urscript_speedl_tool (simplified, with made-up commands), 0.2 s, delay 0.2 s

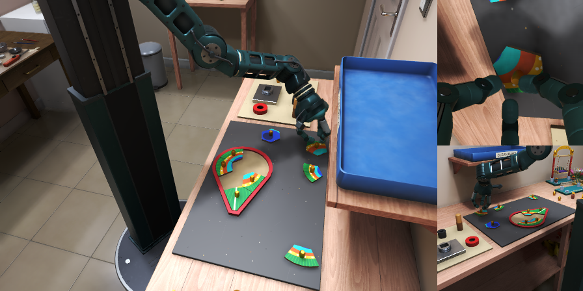R 278 661 777, 30 95 -6, -46 20 87, 22, tips 0 -19 152, 17 10 153, -17 10 152. Base. Camera 723, -4 66 75, 100 6 0

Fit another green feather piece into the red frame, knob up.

speedl(in_tool([0.012, 0.015, 0.065, 0.00, 0.00, 0.00]), a=5)
rq_move(218)
set_thumb([0.000, 0.000, 0.000])
set_index([0.000, 0.000, 0.000])
set_middle([0.000, 0.000, 0.000])
set_base([0.000, 0.000, 0.00])
